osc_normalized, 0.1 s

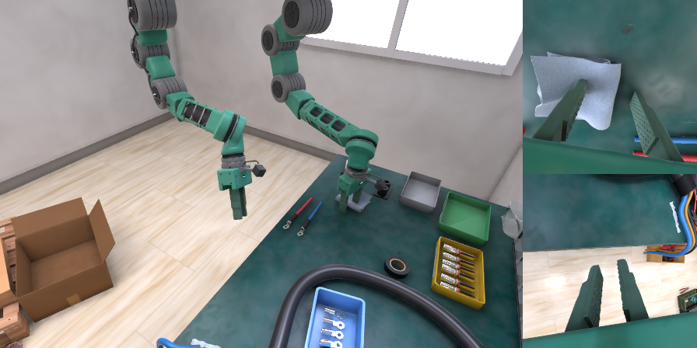R 444 60 883, 48 14 -86, 84 -34 41, 22. L 253 415 777, -4 5 -100, 64 -76 -6, 61. Base. Camera 1031 106 1439, -82 1 -57, -1 100 3

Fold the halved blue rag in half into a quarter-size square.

[0.000, 0.000, 0.000, 0.000, 0.000, 0.000, 0.58, -0.012, 0.007, -0.012, 0.000, 0.000, 0.000, 0.15, 0.000, 0.000, 0.000]
